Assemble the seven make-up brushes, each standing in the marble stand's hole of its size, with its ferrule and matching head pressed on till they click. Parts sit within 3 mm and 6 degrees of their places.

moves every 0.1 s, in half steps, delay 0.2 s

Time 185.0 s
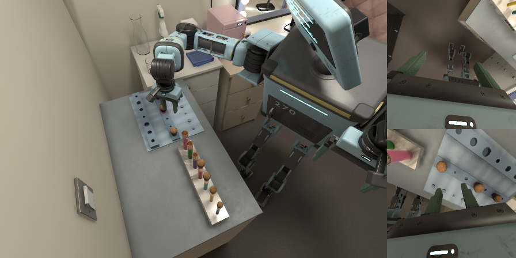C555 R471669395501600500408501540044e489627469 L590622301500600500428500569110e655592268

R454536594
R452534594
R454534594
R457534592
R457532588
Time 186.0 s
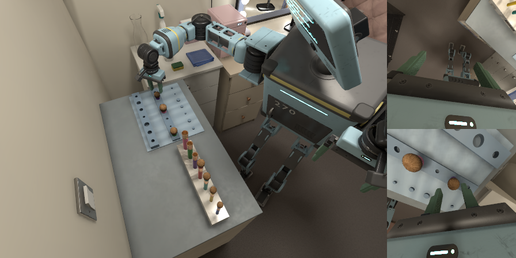C555 R448686440501600500408501539044e507628491 L590622301500600500428500569110e655592268

hold
R502512500
R502524498
R502536498
R500540498
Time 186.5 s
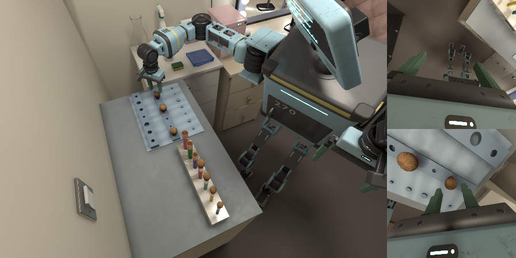C555 R448687441501600500408501539044e507628491 L590622301500600500428500569110e655592268

R500532500
R500520500
R500508500
hold
hold
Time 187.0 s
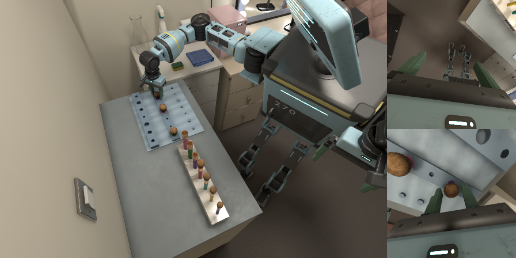C555 R448696441501600500408501540044e506628491 L590622301500600500428500569110e655592268

R500500500500500500460
R500500500500500500460
R500500500500500500464
hold
hold
